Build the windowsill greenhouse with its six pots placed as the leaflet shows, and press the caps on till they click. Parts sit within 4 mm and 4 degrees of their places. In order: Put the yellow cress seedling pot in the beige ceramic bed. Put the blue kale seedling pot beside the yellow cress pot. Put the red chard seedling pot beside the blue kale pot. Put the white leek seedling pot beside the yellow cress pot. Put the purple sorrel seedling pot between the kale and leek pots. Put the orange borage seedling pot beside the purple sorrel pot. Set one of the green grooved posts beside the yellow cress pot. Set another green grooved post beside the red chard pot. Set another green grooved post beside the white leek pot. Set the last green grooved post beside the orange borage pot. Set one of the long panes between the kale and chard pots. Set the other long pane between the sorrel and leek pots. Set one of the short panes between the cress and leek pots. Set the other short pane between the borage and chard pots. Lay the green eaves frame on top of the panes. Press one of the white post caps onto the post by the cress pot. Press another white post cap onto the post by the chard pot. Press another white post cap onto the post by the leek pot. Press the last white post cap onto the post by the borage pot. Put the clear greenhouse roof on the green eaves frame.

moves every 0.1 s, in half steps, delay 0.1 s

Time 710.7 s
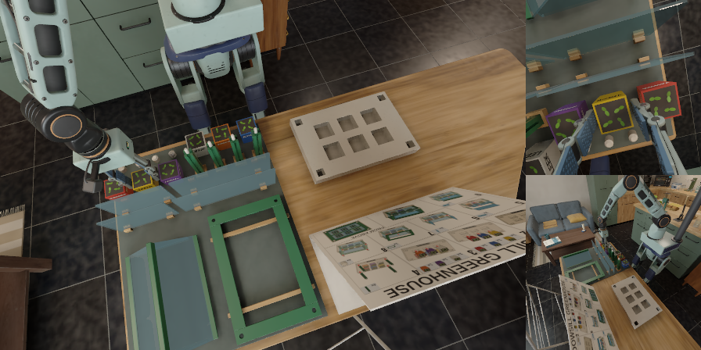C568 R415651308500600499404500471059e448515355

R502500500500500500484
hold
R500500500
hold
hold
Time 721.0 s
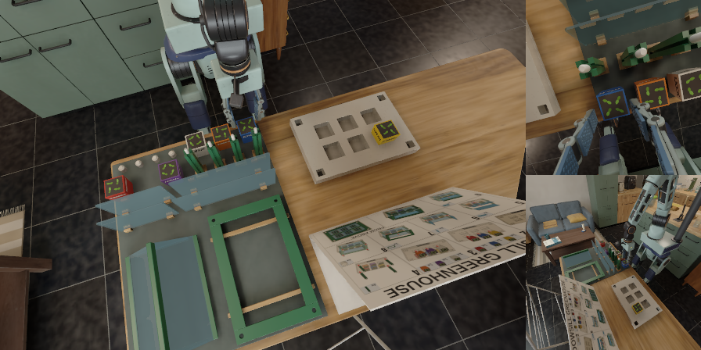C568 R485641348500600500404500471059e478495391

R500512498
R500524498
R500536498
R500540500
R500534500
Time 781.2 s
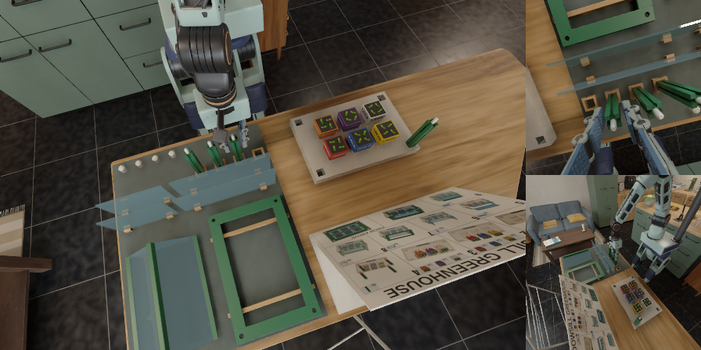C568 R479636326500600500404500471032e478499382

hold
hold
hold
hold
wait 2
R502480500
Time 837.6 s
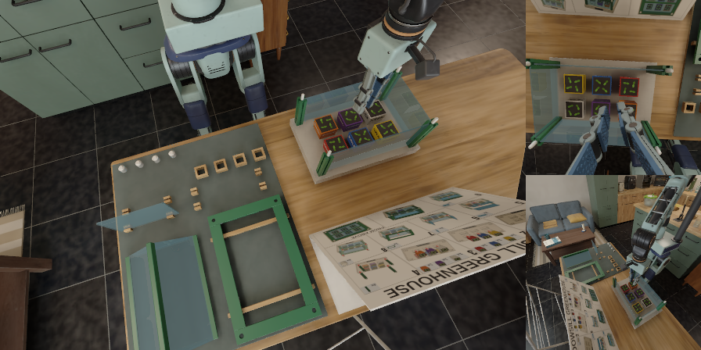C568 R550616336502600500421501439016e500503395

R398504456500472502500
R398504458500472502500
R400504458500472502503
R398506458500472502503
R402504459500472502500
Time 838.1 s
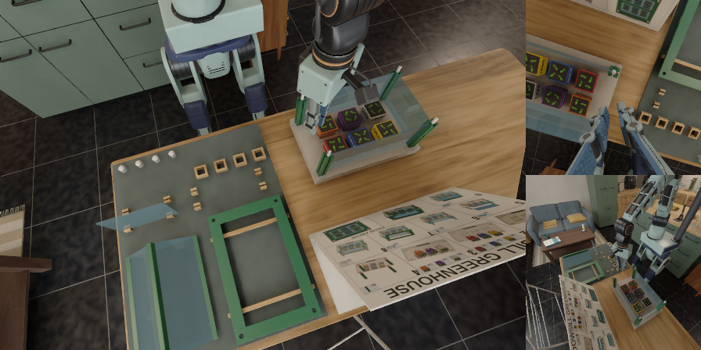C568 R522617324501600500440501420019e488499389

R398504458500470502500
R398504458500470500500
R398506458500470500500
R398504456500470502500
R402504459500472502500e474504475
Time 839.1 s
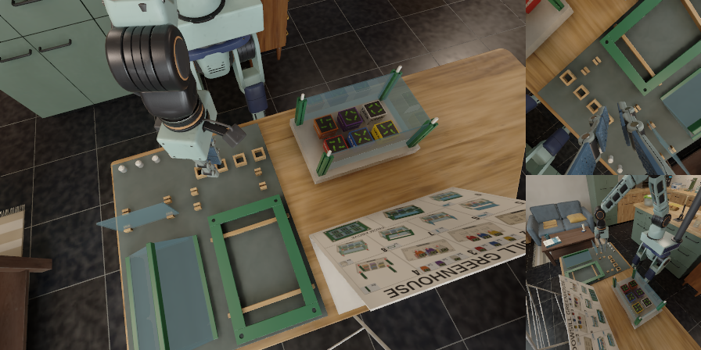C568 R465620301501600500492500400019e466501373

R402506459500474502500
R398506456498474500500
R398506458498476500500
R401506461500476502500e461528465
R402508459500478502500e460534463
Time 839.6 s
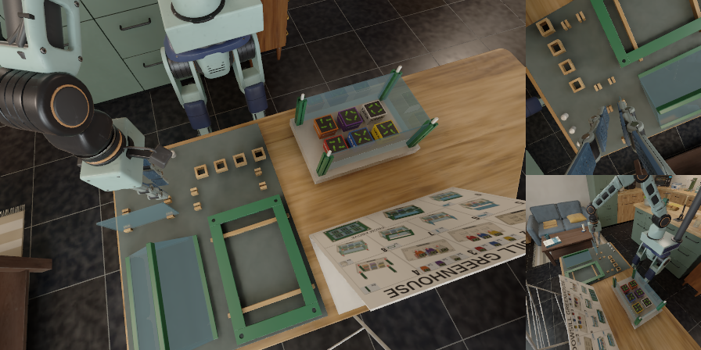C568 R437621289500600500516500401019e454507363

R408512460498480500500e455534464
R420516468498484500500
R445518478498488502500
R473522489
R492526497
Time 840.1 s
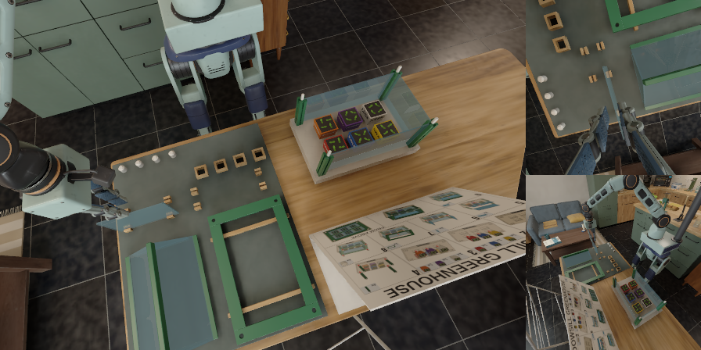C568 R419626282500600500529500404019e445515355

R500518498
hold
R500498500500500500500
hold
hold
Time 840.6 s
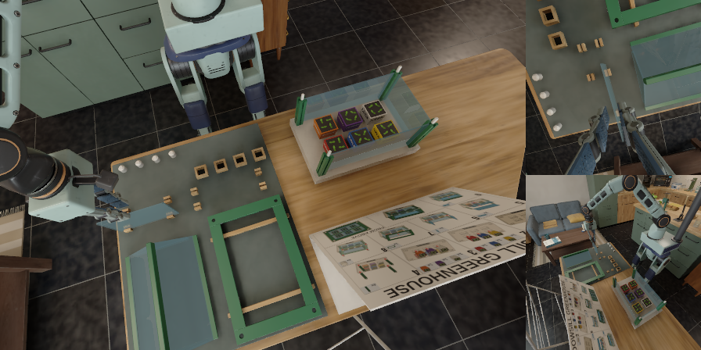C568 R419628282500600500529500404019e444516354

R500516500
R500534500
R500548500
R500552500
R500544502
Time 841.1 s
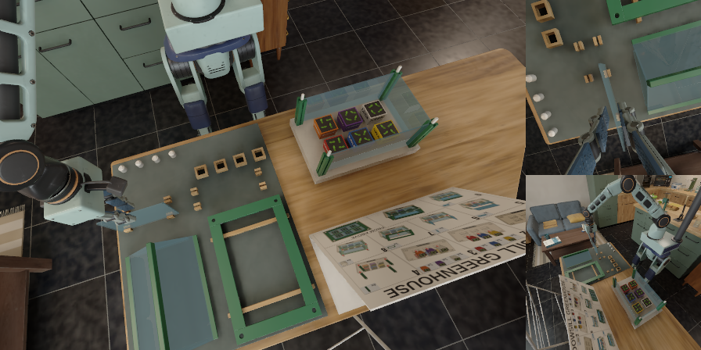C568 R419637281500600500529500404019e444520351

R500534502
R500516500
hold
hold
R500500500500500500481
hold
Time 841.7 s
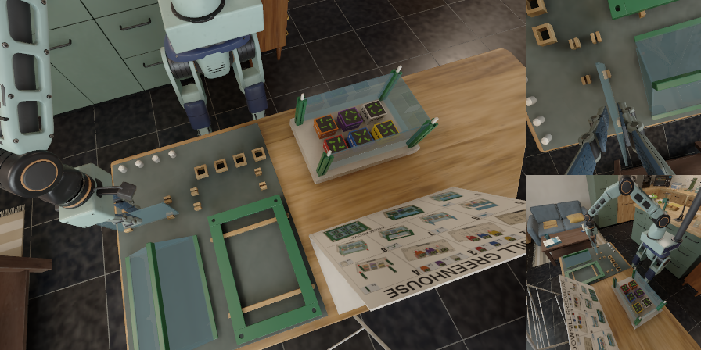C568 R419642282500600500529500404019e443522350

hold
hold
hold
hold
hold
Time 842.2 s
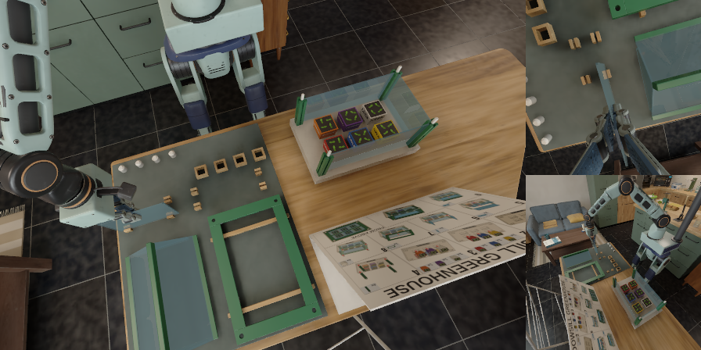C568 R419642282500600500529500404002e443522349

hold
R502480500
R504458501500502500500
R518436501500506500500
R537420498500510500500
R561426500500518500500
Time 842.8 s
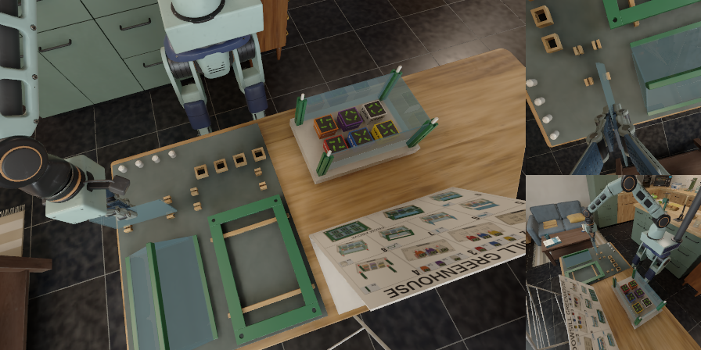C568 R423629282500600499525499403002e446516355

R581440502502524500500
R594458506502530500500e557478522
R600470511500532500500e559480522
R603476516500534500500
R596478519500536500500
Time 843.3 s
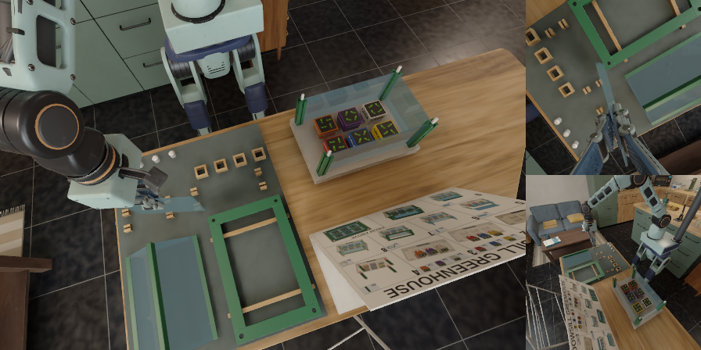C568 R449617284500600499497499400002e461508362

R592482520502536498500
R589482524502536498500
R591482528500536498500
R588482531500536500500
R581484534500536500500
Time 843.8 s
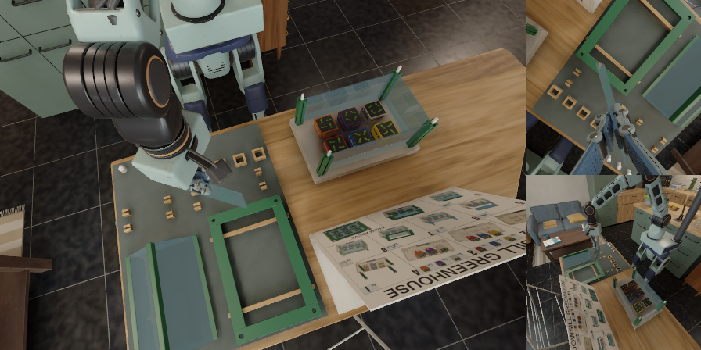C568 R474612291500600499463500407002e472504370

R581484536500536500500
R582482541502536500500
R578482544502536498500
R577484548500536498500e530486540
R576482552500536500500
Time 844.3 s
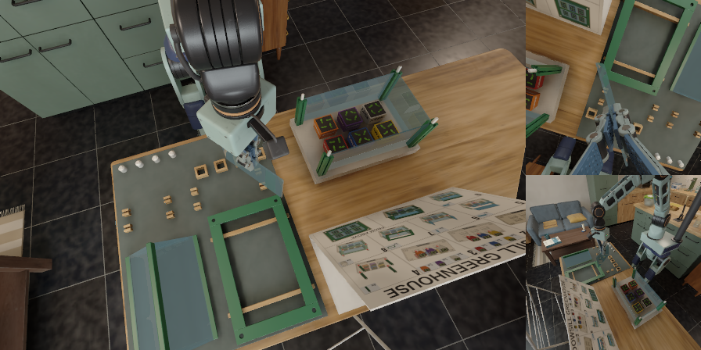C568 R496608303501600500433500426002e481500381

R578482556500536500500
R577480560502536500500
R574480564502534498500
R575482570500534498500
R571486573500534500500
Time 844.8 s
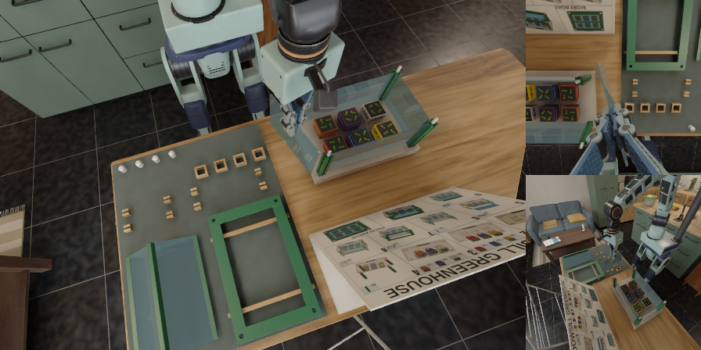C568 R517603320501600499412500452002e485496393

R567490572502532500500
R555502560502524498500
R535512543500516498500
R518522523
R507526507
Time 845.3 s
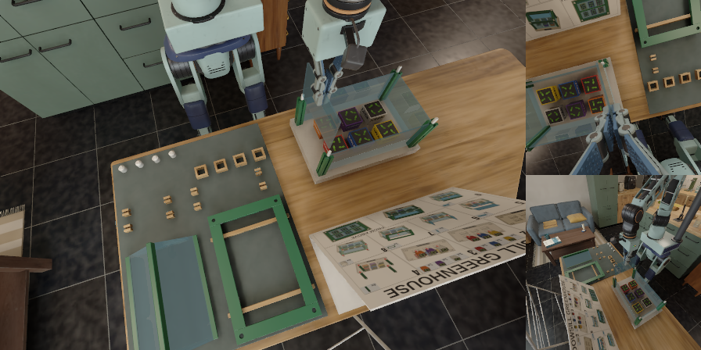C568 R530604334501600499404500471002e487494400

R500518500502500500500
hold
R500500500
R500500500
R500502500
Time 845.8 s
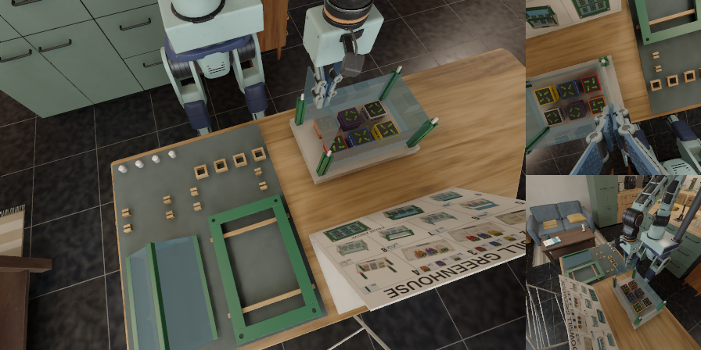C568 R530606335501600500404501471002e488495399

R500510500
R500518500500502500500
R500524500
R500526500
R500530500
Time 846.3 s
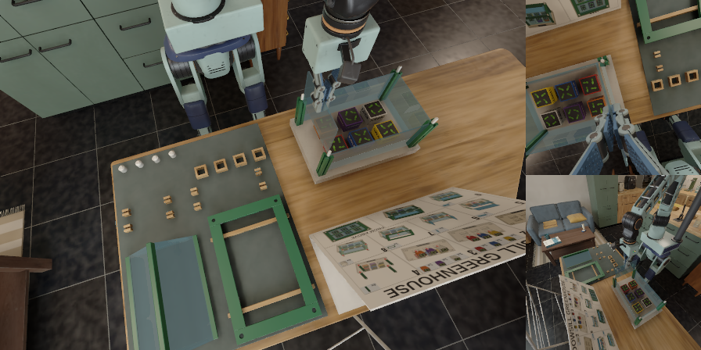C568 R530611334500600500404500471002e490496398

R500536500
R500546500
R500552500
R500552500e526518488
R500554502
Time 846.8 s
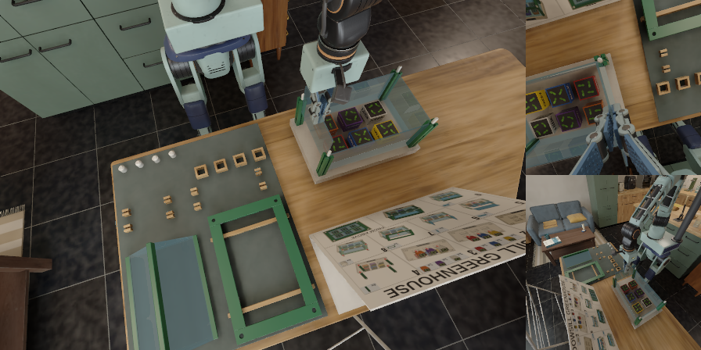C568 R530624334500600500404501471002e495500394

R500552502
R500548500
R500538498
R500526500
hold
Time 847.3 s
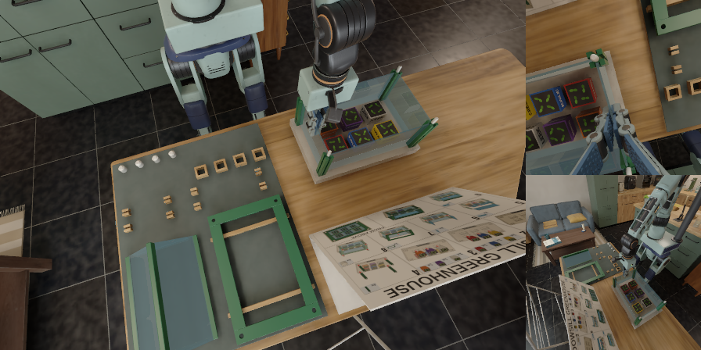C568 R530636334500600500404500471002e500505389

hold
hold
R500502500500500500510
hold
hold
hold
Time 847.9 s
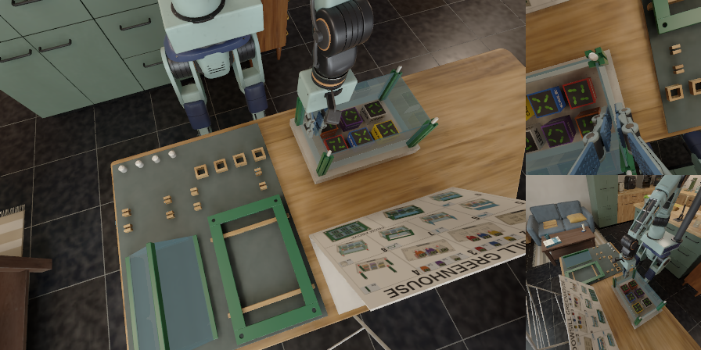C568 R530637335501600500404501471016e500505389

hold
hold
R500480500
R498460498
R493446491
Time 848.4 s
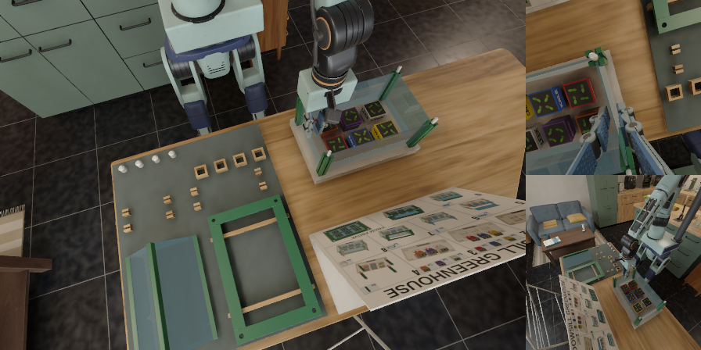C568 R530634334501600500404501471016e498503391

R487442480500500500503
R469450456
R452468435500500500506
R443486419
R441500417500500500503
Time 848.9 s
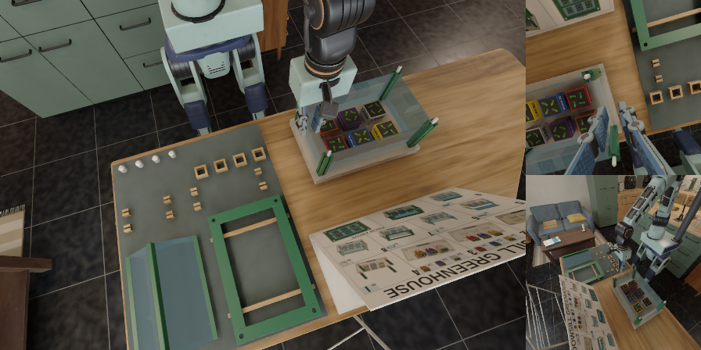C568 R522621323501600500404501471022e492502387

R440508414
R439510416500500500504
R438512414e496534442
R440512414500500502504
R441512417
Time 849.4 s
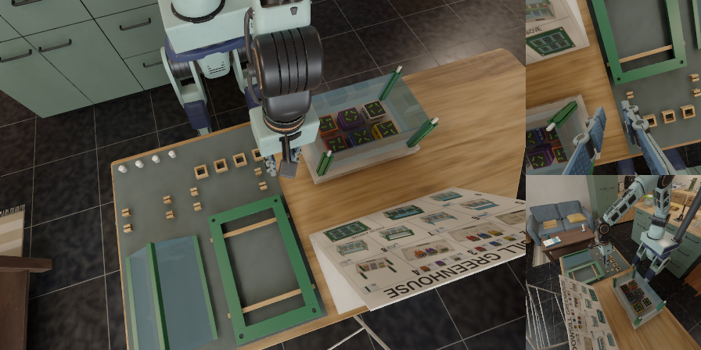C568 R505623299501600501404501471031e490510371

R438512412498500500503
R440512414
R440512414498500500503
R440514414
R439518416498500500503
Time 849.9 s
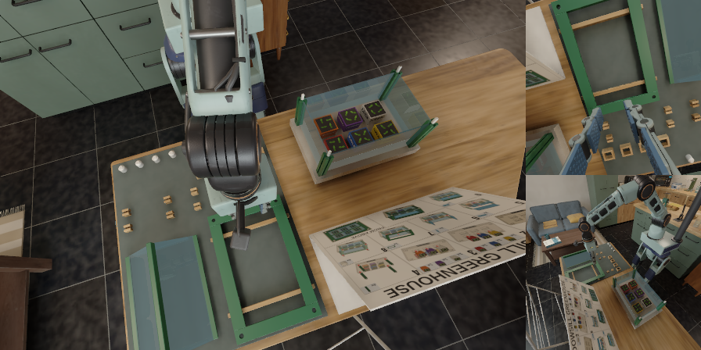C568 R488626275500600501404501471040e483524353

R439526416
R445536421
R456552438
R469564456
R486556477
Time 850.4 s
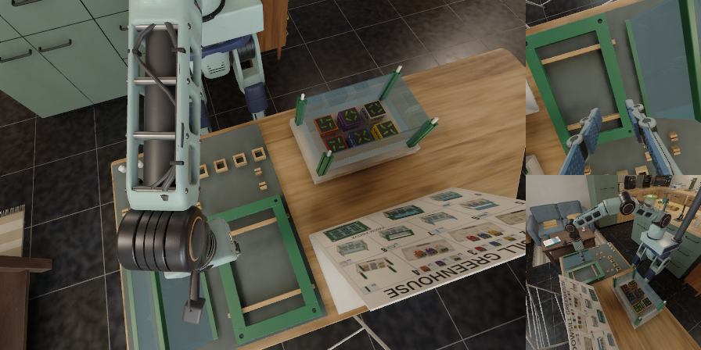C568 R474637256501600501404501471043e473545339

R495544491
R500520498
hold
R502500500
hold
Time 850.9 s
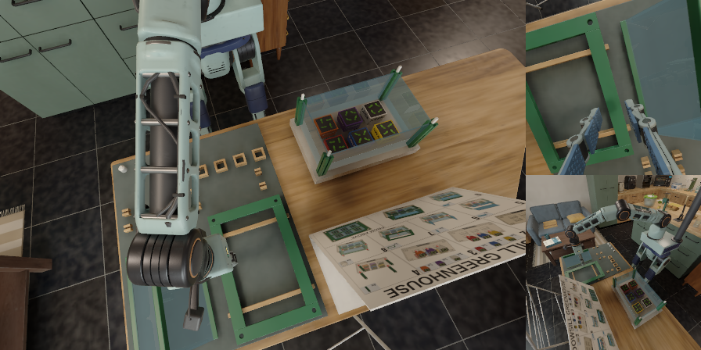C568 R472644254501600500404500471043e472548337

R500504500
R500516500
R500534502
R500552502
R500558500
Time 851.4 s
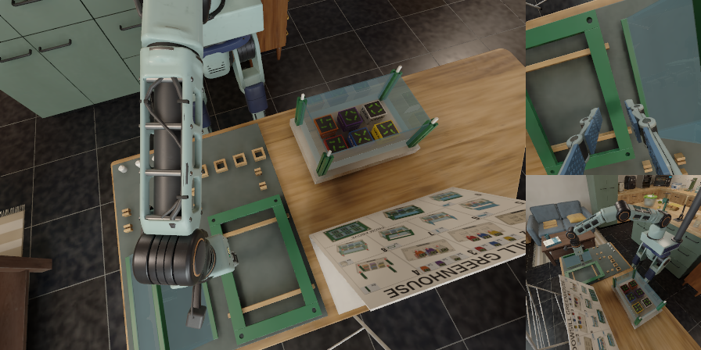C568 R472650254500600500404500471043e473552336

R500548500
R500534500
R500516500
hold
hold
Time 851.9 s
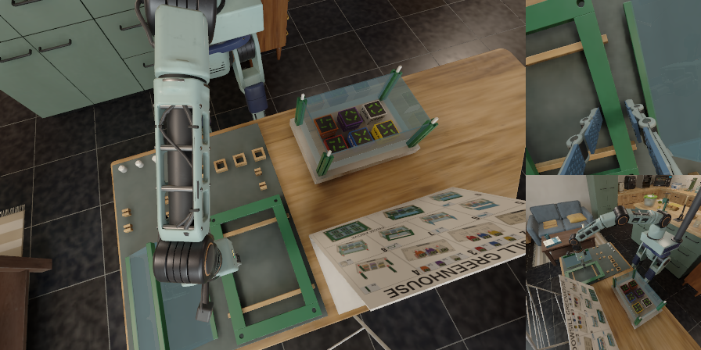C568 R472659254500600500404500471043e472556335

R500500500500500500476
hold
hold
hold
hold
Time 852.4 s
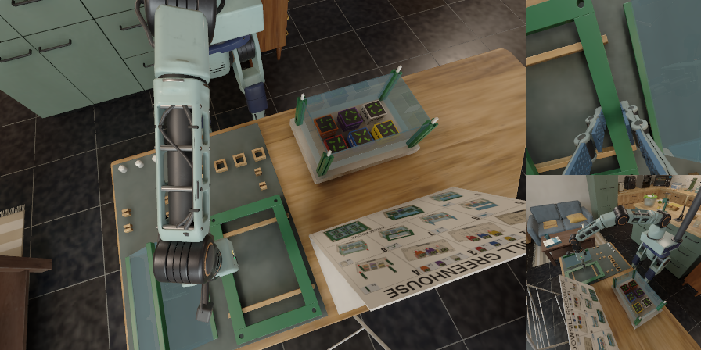C568 R472659254500600500404500471027e472557335

hold
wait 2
R500482500
R500458500500500500490
R502428498e504460515
R500408500e505454517
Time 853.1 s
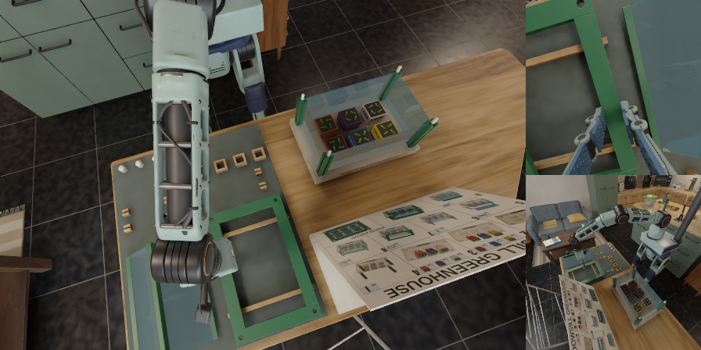C568 R472653254500600500404500471027e473551337

R502398502
R502398511500502500500
R505406531500508500500
R509420554500514498500
R513442577502518498500
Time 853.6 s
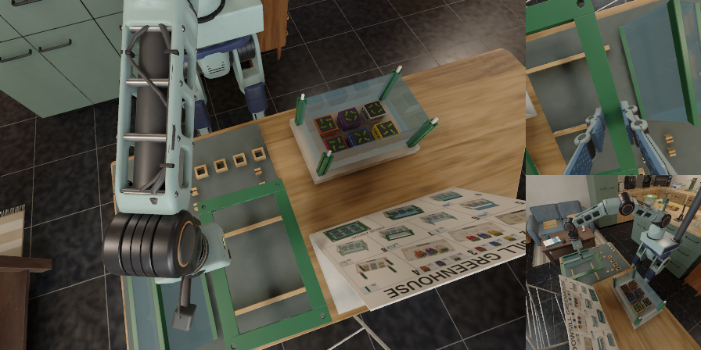C568 R473627259500600499403500475027e476532346

R519462593502524500500
R525478600502528500500
R527488600502528498500
R530494598502528498500
R534494599504530501500
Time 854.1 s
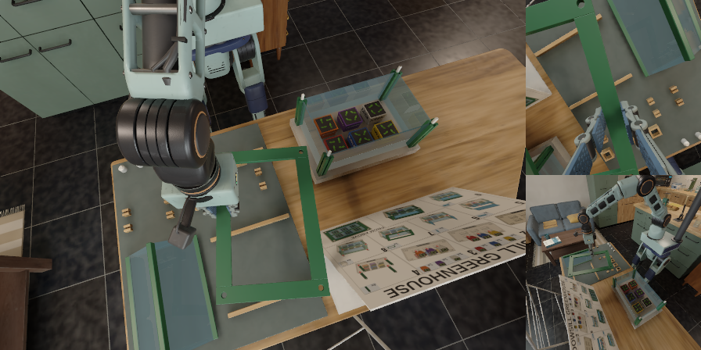C568 R479620284500600498400500500027e482510366

R541494601504532501500
R544496597502534498500
R545496593502532498500e517466568
R549496590502532498500
R556496587502534498500
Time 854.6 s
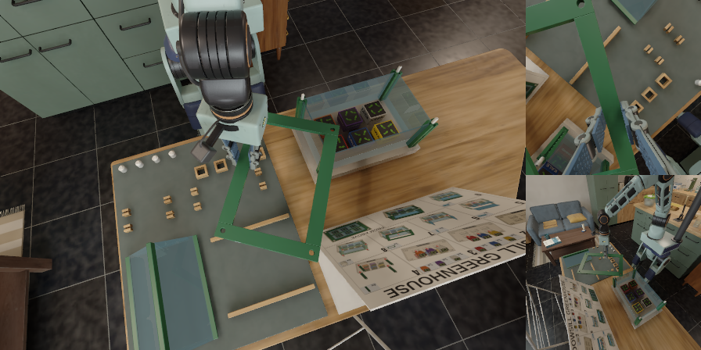C568 R491619311500600499405500531027e487500386

R562494588502534500500
R565494584500534500500
R569496581500534498500
R572496575500532498500
R575496572500534498500
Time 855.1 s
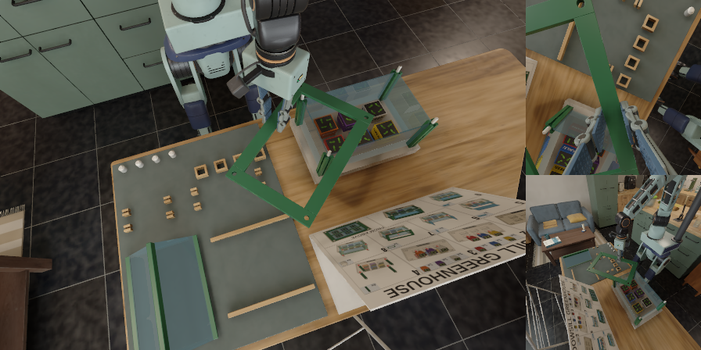C568 R509618334499600500421500561027e489495402

R579496569500534498500
R582496565500532498500
R585496559500530498500
R588496556501530496500
R588498552500530498500
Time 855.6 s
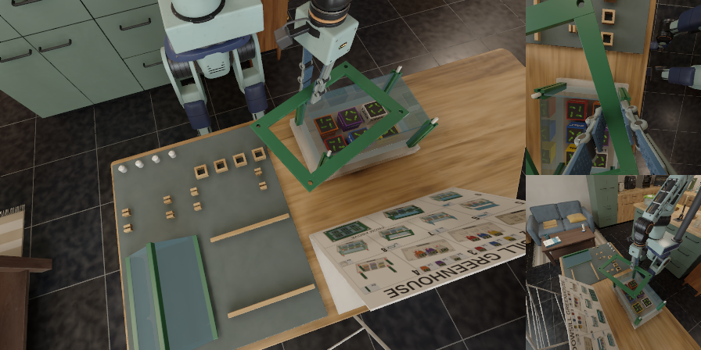C568 R534617354500600501447499585027e494496412

R591498548500528498500e541520533
R592500544498526498500
R587502539498524498500
R570508530500518498500
R550514519500510498500
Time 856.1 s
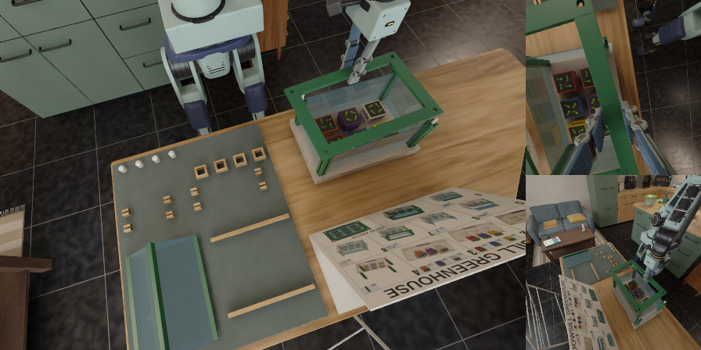C568 R556618365499600501468499595027e507503419

R525520508
R506524501498502498500
hold
R500504498
hold
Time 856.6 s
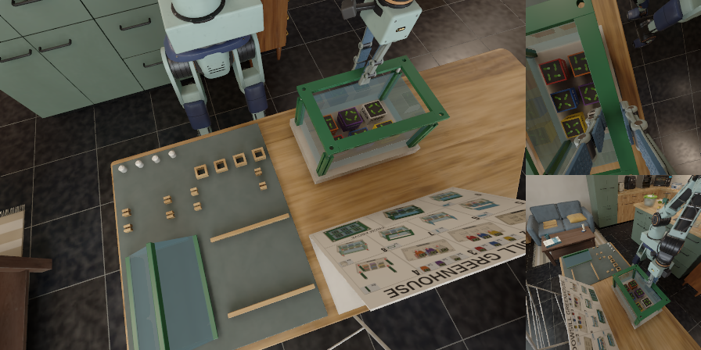C568 R561623367500600502471499596027e510505419

hold
R498508500496500499500
R498520502494500499500
R498524502
R500522500
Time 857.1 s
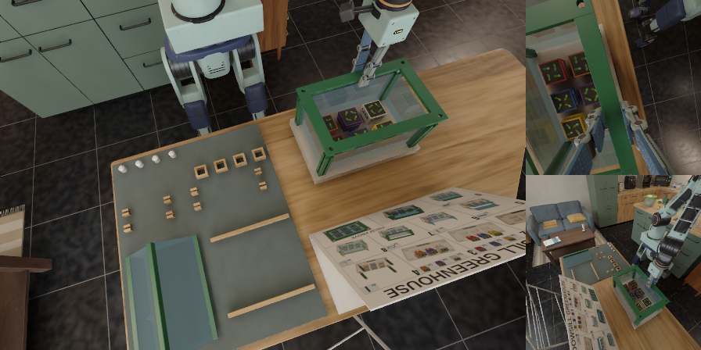C568 R560626367501600500471501596027e511506419

R500518498
R500516500
R500510502
hold
hold
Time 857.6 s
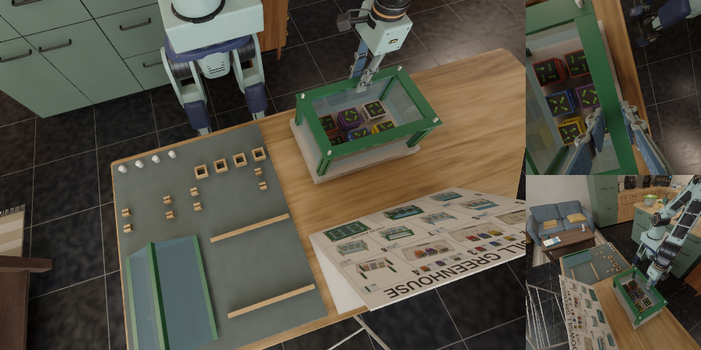C568 R560630367501600500471501596027e513507419

R500502500500500500515
hold
hold
hold
hold
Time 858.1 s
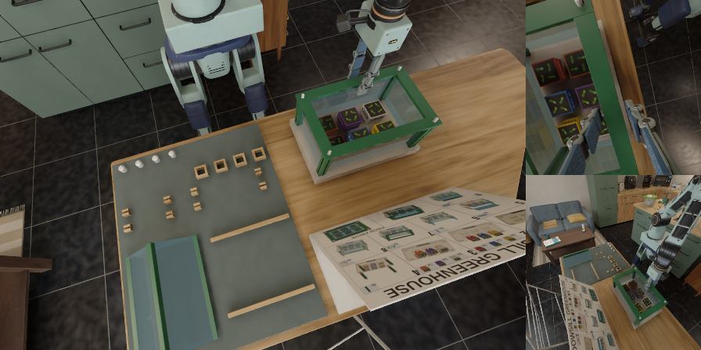C568 R560630367501600500471501596042e513508419

hold
R498480500
R494458497500498500500
R477444494500492500500
R453446488500488502500
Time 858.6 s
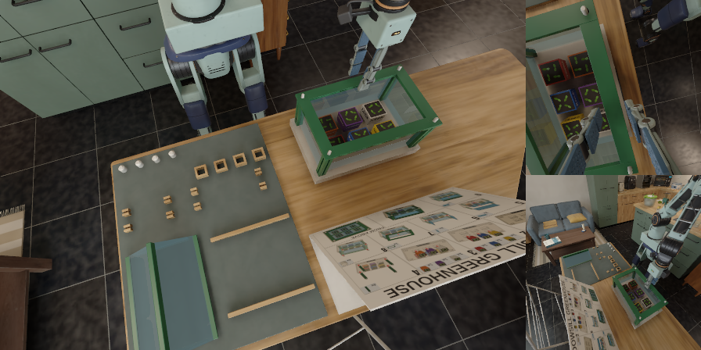C568 R558622366501600499469501595042e508503419

R426460481500480502500
R407478476500472500497
R393494471502468500500
R395504472502466502500
R397510472500464502500
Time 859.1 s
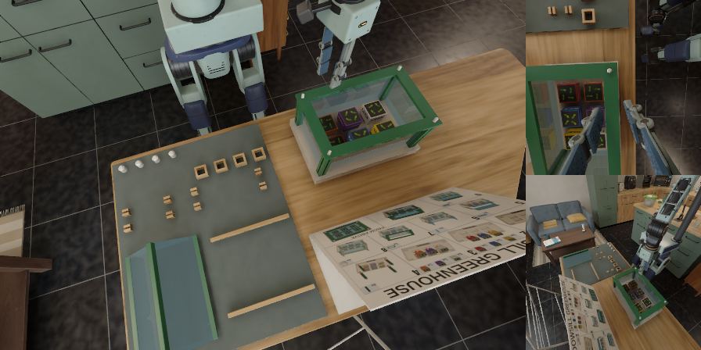C568 R533617360502600500445501584039e490493414

R395510474500464502500
R397510474500464502500
R401512473499462504500e466490488
R403512473499462504500e471494489
R403510475500462502497e470494485
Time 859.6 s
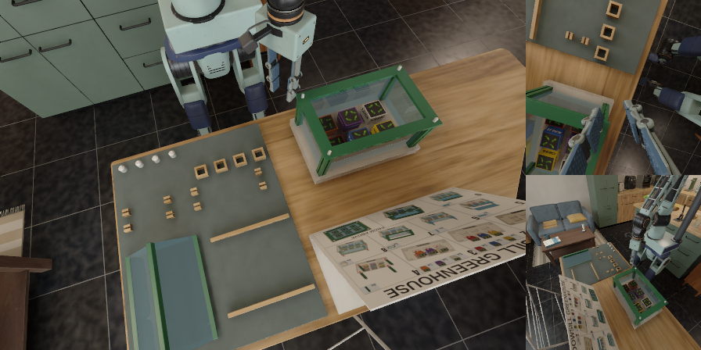C568 R505621352501600499419501559039e477490410

R405510475500464502500
R403510475500464502500
R405510473500464502500
R403512475500462502500
R399512474500462502500
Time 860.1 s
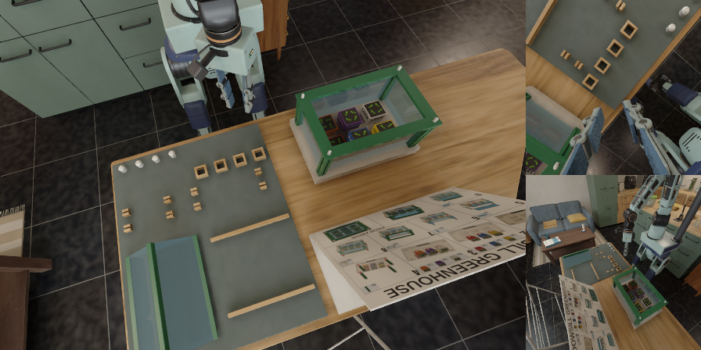C568 R478623345501600499404502527036e470489404

R401512473500464502500
R397512472499462504497
R397512472499464504500
R397516474500464502500
R397524474502466502500e491520437
